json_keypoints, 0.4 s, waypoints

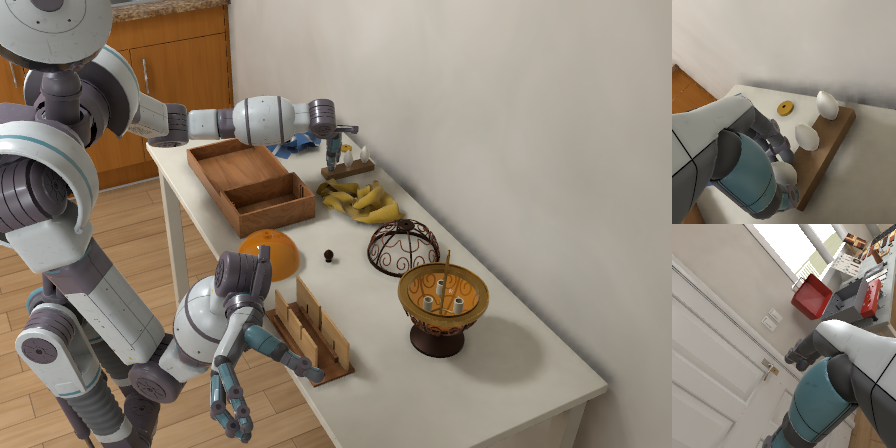R 490 -588 479, 69 -68 -25, -70 -72 0, 119, tips 21 -14 152, 30 130 154, 6 130 155. L 563 761 58, 1 0 -100, -9 -100 0, 28, tips 21 -34 153, 34 -83 155, 9 -82 155. Base. Camera 558 -1369 1379, 1 80 -59, 100 1 2
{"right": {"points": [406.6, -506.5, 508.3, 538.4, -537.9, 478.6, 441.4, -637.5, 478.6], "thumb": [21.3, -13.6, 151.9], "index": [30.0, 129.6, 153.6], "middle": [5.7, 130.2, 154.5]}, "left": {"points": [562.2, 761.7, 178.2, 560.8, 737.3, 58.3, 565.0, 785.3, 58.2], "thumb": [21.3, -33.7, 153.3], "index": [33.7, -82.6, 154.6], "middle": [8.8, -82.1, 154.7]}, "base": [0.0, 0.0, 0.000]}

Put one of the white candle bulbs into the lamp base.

{"right": {"points": [406.6, -506.5, 508.4, 538.3, -537.9, 478.7, 441.3, -637.4, 478.7]}, "left": {"points": [562.2, 761.8, 178.3, 561.5, 746.2, 58.3, 564.2, 776.6, 58.3], "thumb": [21.7, -39.3, 152.0], "index": [33.8, -77.1, 154.2], "middle": [8.8, -78.4, 153.8]}, "base": [-0.1, 0.1, 0.000]}
